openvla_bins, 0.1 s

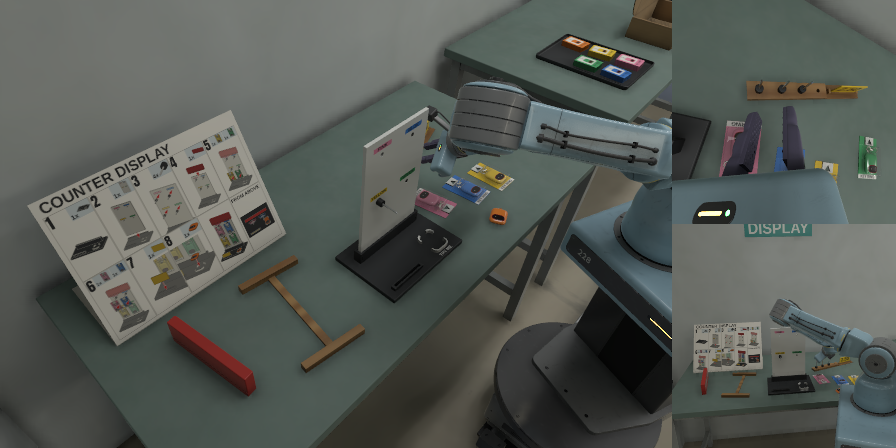R 219 -180 1221, -55 4 83, 34 -90 26, 26. Base. Camera 850, 0 -71 -70

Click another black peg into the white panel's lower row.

125 120 137 119 131 120 93 128 128 128
